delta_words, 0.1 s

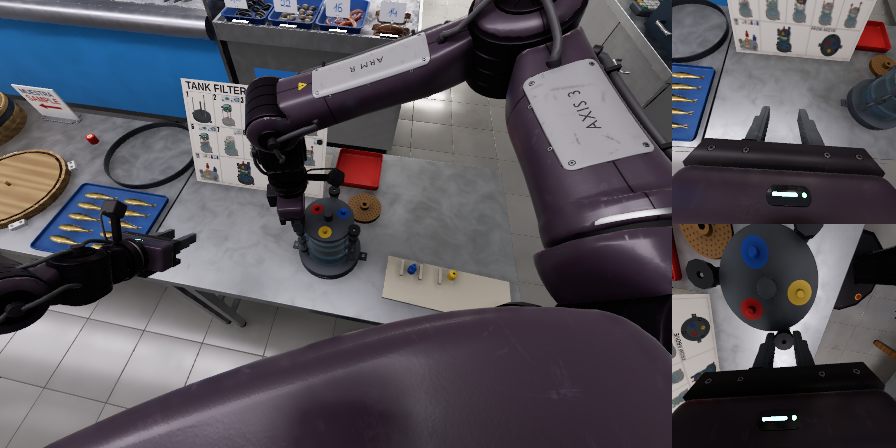R -84 524 330, 1 100 0, 8 0 -100, 25. L -334 525 290, 14 70 70, 98 -1 -19, 40. Base. Head -17 58. Camera 712, 0 85 52, 100 0 0

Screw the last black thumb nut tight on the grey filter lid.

R right 1 down 1 cw 8 close 8 L right 0 B500500500
